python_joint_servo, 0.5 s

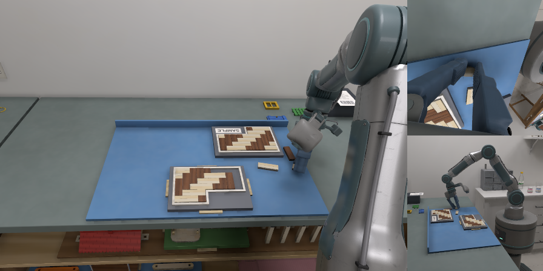R joints 31 29 101 2 70 -84, 433 -229 27, -27 21 -94, -74 57 34, 18. Torso joints 29. Base. Camera -37 245 597, 75 -26 -61, -30 -95 4
arm.servo_j([0.538, 0.503, 1.761, 0.042, 1.220, -1.473])
arm.gripper.move(0.018)
torso.move(0.029)
base.move(0.000, 0.000, 0.000)

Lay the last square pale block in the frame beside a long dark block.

arm.servo_j([0.484, 0.357, 1.913, 0.199, 1.175, -1.105])
arm.gripper.move(0.016)
